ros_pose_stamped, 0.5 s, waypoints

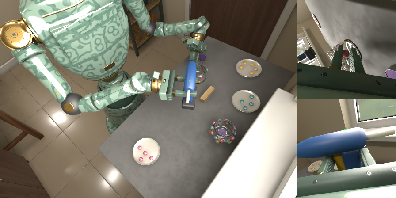R 564 174 1037, 73 68 1, 68 -73 0, 51. L 362 365 842, 52 -70 -50, 22 67 -71, 18. Base. Camera 845 -118 1625, -50 19 -84, 57 80 -16
right_pose: {position: {x: 0.5638, y: 0.1745, z: 1.0366}, orientation: {x: -0.656, y: -0.260, z: -0.660, w: 0.258}}
right_gripper: {position: 0.0510}
left_pose: {position: {x: 0.3620, y: 0.3654, z: 0.8418}, orientation: {x: -0.012, y: 0.865, z: -0.407, w: 0.292}}
left_gripper: {position: 0.0177}
base: {forward: 0.0000, left: 0.0000, turn_left: 0.000}

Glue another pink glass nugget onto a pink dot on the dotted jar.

right_pose: {position: {x: 0.5637, y: 0.1747, z: 1.0374}, orientation: {x: -0.656, y: -0.255, z: -0.663, w: 0.255}}
right_gripper: {position: 0.0495}
left_pose: {position: {x: 0.3675, y: 0.3633, z: 0.8425}, orientation: {x: -0.013, y: 0.866, z: -0.405, w: 0.293}}
left_gripper: {position: 0.0277}
base: {forward: 0.0001, left: -0.0002, turn_left: 0.000}
